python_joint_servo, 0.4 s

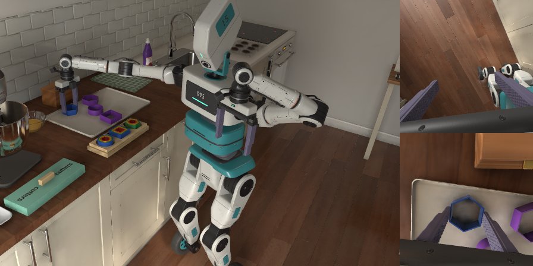R joints 73 65 -54 37 69 -97 38, 435 -691 35, 0 0 -100, -94 -34 0, 71. L joints 165 65 -127 105 -54 115 -142, 320 361 311, 0 0 -100, 0 -100 0, 128. Torso joints 381. Base. Camera 1234 1130 1017, -61 -62 -50, -74 66 8
right.servo_j([1.280, 1.143, -0.942, 0.645, 1.205, -1.685, 0.669])
right.gripper.move(0.071)
left.servo_j([2.876, 1.129, -2.213, 1.834, -0.937, 1.999, -2.470])
left.gripper.move(0.128)
torso.move(0.381)
base.move(0.000, 0.000, 0.000)

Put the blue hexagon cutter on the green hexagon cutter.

right.servo_j([1.349, 1.147, -0.938, 0.657, 1.168, -1.751, 0.666])
right.gripper.move(0.062)
